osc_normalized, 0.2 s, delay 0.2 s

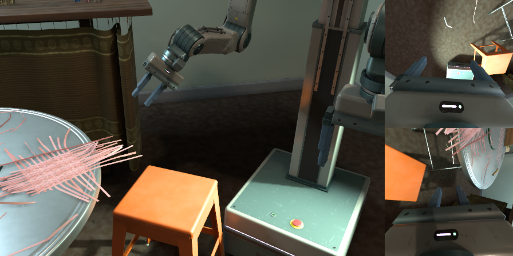R 496 -382 786, 56 -41 -72, 48 -55 68, 36. L 725 240 921, 0 0 -100, 0 -100 0, 110. Camera 1253 270 1264, -73 -46 -51, -54 84 0

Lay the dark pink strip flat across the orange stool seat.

[0.150, 0.044, -0.122, -0.131, -0.076, 0.142, 0.35, 0.000, 0.000, 0.000, 0.000, 0.000, 0.000, -1.00]
